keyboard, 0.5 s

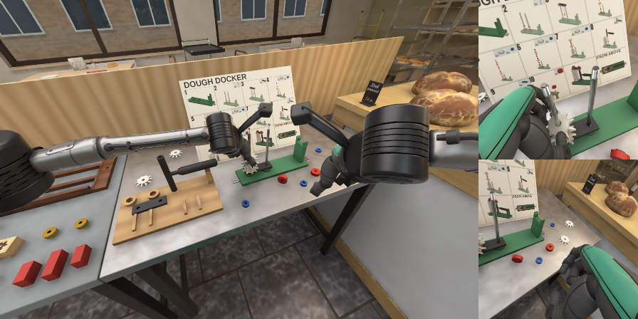R 164 292 261, -20 97 16, 63 1 77, 18, tips 17 24 107, 17 70 108, 7 44 74, -10 40 66, -22 39 60. L 18 339 417, 42 89 14, 33 0 -94, 18, tips 17 -24 107, 17 -68 108, 6 -45 63, -10 -43 56, -22 -42 51. Base. Head 10 24. Camera 419, -3 64 77, 100 5 0

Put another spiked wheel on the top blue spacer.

R> x1 L> z2 thumb 0 8 3 index -1 -9 3
